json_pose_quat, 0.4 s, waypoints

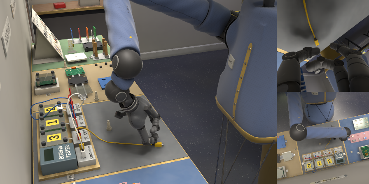R 492 96 60, -52 -26 -81, -36 -80 49, 0, tips 0 -19 164, 15 31 179, -15 -25 119. Base. Camera 722 1133 720, -15 -89 -42, -98 18 -4
{"arm": {"position": [0.492, 0.096, 0.060], "rotation": [0.205, 0.919, -0.245, -0.230], "gripper": 0.000, "thumb": [0.000, -0.019, 0.164], "index": [0.015, 0.031, 0.179], "middle": [-0.015, -0.025, 0.119]}, "base": [0.000, 0.000, 0.000]}

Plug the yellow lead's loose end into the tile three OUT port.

{"arm": {"position": [0.495, 0.106, 0.017], "rotation": [0.185, 0.894, -0.325, -0.245], "index": [0.015, 0.030, 0.179]}}
